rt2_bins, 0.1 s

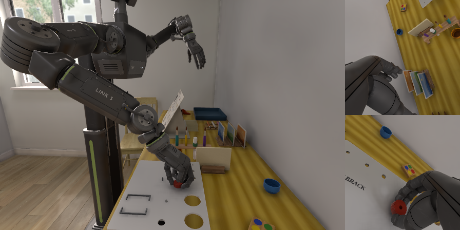R 407 -438 104, -2 0 -100, 100 -2 -2, 19, tips 11 24 104, 20 55 105, 5 56 106, -9 36 47, -19 36 43. L 403 100 440, 6 47 -88, -56 74 36, 81, tips 13 10 103, 18 -89 104, 3 -90 105, -11 -90 102, -24 -88 86. Base. Camera 472 -848 406, -19 95 -25, 98 19 0

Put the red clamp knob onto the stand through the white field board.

0 128 128 129 128 128 85 241 128 128 128 128 128 128 128 128 128 128 128 128 128 128 128 128 128 128 128 128 128 0 128 128 128 128 128 128 128 128 128 128 128 128 128 128 128 128 128 128
